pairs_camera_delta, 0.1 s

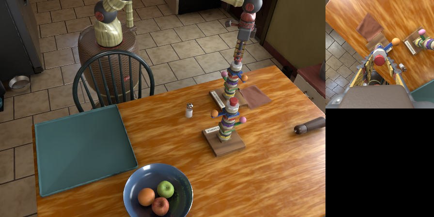R 369 -251 1382, -2 68 73, -31 69 -65, 43. Base. Camera 1130, 1 -68 -73

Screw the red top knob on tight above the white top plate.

position x=+0 y=-1 z=+0 rotation rx=+0.7 ry=-18.5 rz=-20.3
